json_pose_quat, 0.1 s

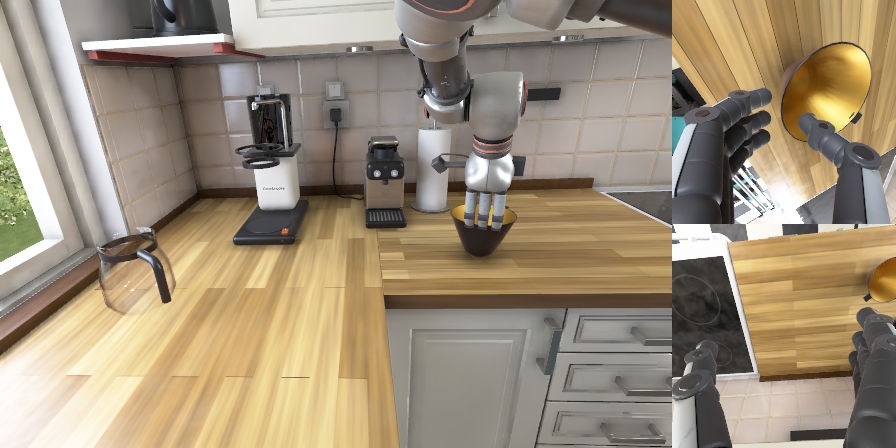R 595 80 1297, 0 0 -100, 0 100 0, 126, tips 0 -75 145, 23 74 147, 0 74 147, -23 74 147. L 542 428 976, 36 -13 -92, 87 -32 38, 26, tips 0 23 145, 23 -20 147, 0 -20 147, -23 -20 147. Base. Camera -129 655 1238, 92 8 -38, 7 -100 -5
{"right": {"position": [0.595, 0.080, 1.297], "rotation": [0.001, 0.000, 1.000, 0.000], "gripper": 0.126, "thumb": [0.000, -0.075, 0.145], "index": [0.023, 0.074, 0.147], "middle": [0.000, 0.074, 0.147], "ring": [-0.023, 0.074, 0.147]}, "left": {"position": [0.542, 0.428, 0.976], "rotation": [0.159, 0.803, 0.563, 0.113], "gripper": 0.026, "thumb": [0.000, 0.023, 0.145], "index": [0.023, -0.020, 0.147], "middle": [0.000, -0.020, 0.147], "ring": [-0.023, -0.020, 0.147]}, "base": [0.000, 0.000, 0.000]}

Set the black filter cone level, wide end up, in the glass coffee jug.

{"right": {"position": [0.596, 0.080, 1.296]}, "left": {"position": [0.552, 0.427, 0.956], "rotation": [0.159, 0.806, 0.560, 0.112], "gripper": 0.020, "thumb": [0.000, 0.016, 0.143], "index": [0.023, -0.016, 0.146], "middle": [0.000, -0.016, 0.146], "ring": [-0.023, -0.016, 0.146]}}
